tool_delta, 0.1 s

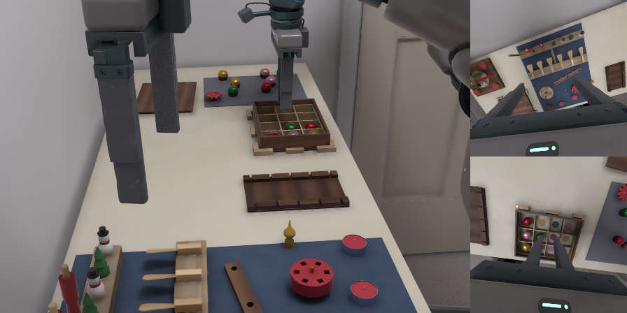R 95 491 1149, 0 100 0, -6 0 100, 27. L -88 260 491, 0 100 0, 12 0 99, 128. Base. Camera 563, -1 48 88, 100 3 0

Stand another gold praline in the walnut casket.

R524571499500500500505 L500501500500500500500 B500500500
